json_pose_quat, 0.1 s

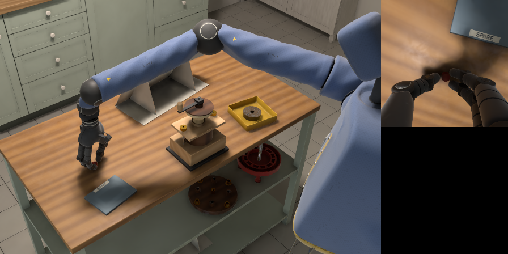R 948 152 875, 1 5 -100, 3 100 5, 20, tips 0 -22 176, 15 21 178, -15 21 178. Camera 24 1093 2122, 36 -67 -64, -87 -49 1
{"arm": {"position": [0.948, 0.152, 0.875], "rotation": [0.003, 0.016, 1.000, 0.024], "gripper": 0.020, "thumb": [0.000, -0.022, 0.176], "index": [0.015, 0.021, 0.178], "middle": [-0.015, 0.021, 0.178]}}

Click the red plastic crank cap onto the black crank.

{"arm": {"position": [0.948, 0.152, 0.871], "rotation": [0.004, 0.016, 1.000, 0.025], "gripper": 0.016, "thumb": [0.000, -0.019, 0.176], "index": [0.015, 0.018, 0.177], "middle": [-0.015, 0.018, 0.177]}}
